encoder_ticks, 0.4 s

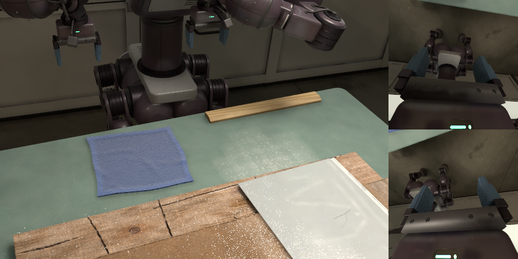R joints 6 89 43 144 97 -98 55, 470 -358 910, 0 0 -100, 0 -100 0, 94. L joints 111 41 -56 140 92 -107 121, 459 19 914, 0 0 -100, 0 -100 0, 94. Torso joints 70. Camera 1673 -455 1546, -75 28 -59, 31 95 5
2118,3057,2538,3682,3150,936,2670,94,3305,2516,1406,3637,3097,826,3427,94,70

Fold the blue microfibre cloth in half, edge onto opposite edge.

2096,3028,2523,3679,3107,949,2737,54,3338,2511,1349,3596,3072,863,3307,54,69
